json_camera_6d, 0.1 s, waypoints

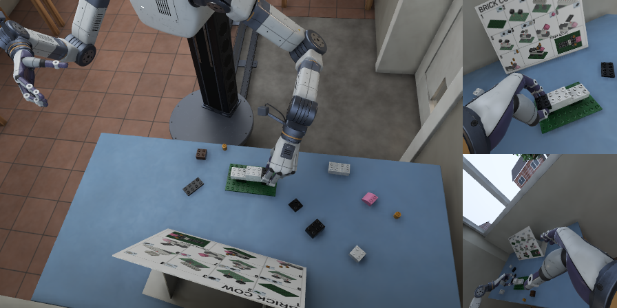R -485 -198 938, 95 31 -6, -31 85 -43, 96, tips 15 -12 123, 21 106 124, 4 106 125, -13 107 122, -28 104 102. L 111 60 1048, -26 49 83, 17 -83 54, 26, tips 16 -24 124, 24 -65 125, 7 -65 124, -10 -43 56, -22 -42 51. Base. Camera 1002, -9 -50 -86
{"right": {"position": [-0.485, -0.198, 0.938], "rotation": [0.085, -0.427, -0.900, -0.307, 0.849, -0.431], "gripper": 0.096, "thumb": [0.015, -0.012, 0.123], "index": [0.021, 0.106, 0.124], "middle": [0.004, 0.106, 0.125], "ring": [-0.013, 0.107, 0.122], "little": [-0.028, 0.104, 0.102]}, "left": {"position": [0.111, 0.060, 1.048], "rotation": [-0.952, -0.276, -0.129, 0.166, -0.825, 0.539], "gripper": 0.026, "thumb": [0.016, -0.024, 0.124], "index": [0.024, -0.065, 0.125], "middle": [0.007, -0.065, 0.124], "ring": [-0.010, -0.043, 0.056], "little": [-0.022, -0.042, 0.051]}, "base": [0.000, 0.000, 0.000]}

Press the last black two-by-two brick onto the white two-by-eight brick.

{"right": {"position": [-0.485, -0.197, 0.937], "rotation": [0.086, -0.425, -0.901, -0.307, 0.849, -0.430], "gripper": 0.096, "thumb": [0.015, -0.012, 0.123], "index": [0.021, 0.106, 0.124], "middle": [0.004, 0.106, 0.125], "ring": [-0.013, 0.107, 0.122], "little": [-0.028, 0.104, 0.102]}, "left": {"position": [0.111, 0.060, 1.049], "rotation": [-0.955, -0.270, -0.123, 0.165, -0.828, 0.537], "gripper": 0.033, "thumb": [0.016, -0.020, 0.124], "index": [0.024, -0.070, 0.125], "middle": [0.007, -0.070, 0.124], "ring": [-0.010, -0.042, 0.056], "little": [-0.022, -0.042, 0.051]}, "base": [0.000, 0.000, 0.000]}
